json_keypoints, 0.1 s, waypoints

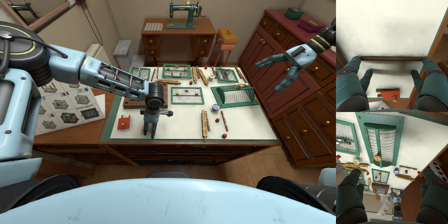R 521 -439 209, 0 45 -89, -98 -19 -9, 112, tips 19 -72 128, 19 72 128, -19 72 128, -19 -72 128. L 380 92 28, 0 21 -98, -100 0 0, 112, tips 19 70 129, 19 -71 129, -19 -53 134, -19 53 135. Base. Head 0 57. Camera 123 -1 540, 54 0 -84, 1 -100 0
{"right": {"points": [521.7, -493.5, 315.7, 585.7, -426.7, 214.8, 457.0, -451.9, 202.5], "thumb": [18.7, -71.6, 128.1], "index": [18.6, 71.6, 127.6], "middle": [-18.6, 71.8, 127.6], "ring": [-18.6, -71.8, 128.1]}, "left": {"points": [379.9, 66.9, 145.2, 314.2, 91.8, 27.8, 445.9, 91.7, 27.9], "thumb": [18.6, 69.7, 129.1], "index": [18.6, -70.8, 128.8], "middle": [-18.6, -53.3, 134.5], "ring": [-18.6, 53.3, 134.5]}, "base": [0.0, 0.0, 0.000], "head": [0.007, 1.000]}

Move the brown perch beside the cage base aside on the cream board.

{"right": {"points": [521.9, -493.0, 315.8, 585.8, -426.2, 214.8, 457.1, -451.4, 202.6], "thumb": [18.7, -71.8, 128.0], "index": [18.6, 71.6, 128.1], "middle": [-18.6, 72.0, 128.1], "ring": [-18.6, -71.6, 127.9]}, "left": {"points": [380.4, 67.8, 151.0, 314.8, 91.8, 33.6, 445.5, 91.8, 33.3], "thumb": [18.5, 68.7, 129.1], "index": [18.6, -69.3, 129.3], "middle": [-18.6, -53.2, 134.5], "ring": [-18.6, 53.2, 134.5]}, "base": [0.0, 0.4, 0.000]}
